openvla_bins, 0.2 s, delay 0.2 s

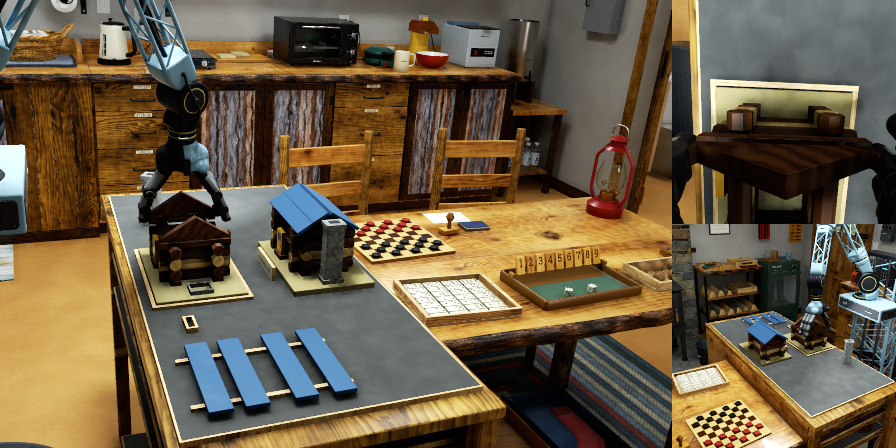R -352 -31 1617, -11 86 49, 93 -8 36, 143, tips 0 -84 177, 30 94 176, 0 82 179, -30 95 177. Camera 1564, 7 -93 -36

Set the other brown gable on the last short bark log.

128 131 129 128 128 128 215 128 121 127 128 128 128 128 138 130 128 128 128
